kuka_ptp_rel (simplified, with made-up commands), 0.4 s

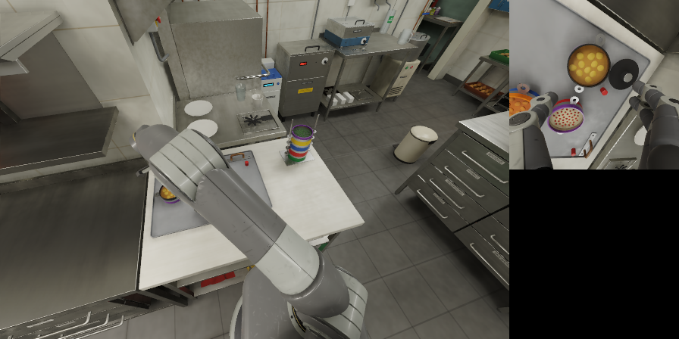R joints -58 49 -16 75 -8 52 -5, 562 523 994, 24 8 -97, 78 58 24, 129, tips 0 -78 176, 30 75 178, 0 75 178, -30 122 159. Torso joints 824. Base. Camera 17 156 1688, 64 -1 -77, -1 -100 0

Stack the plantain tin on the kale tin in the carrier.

PTP_REL {A1 -0.89, A2 5.77, A3 0.66, A4 -5.82, A5 -0.10, A6 2.52, A7 2.00}
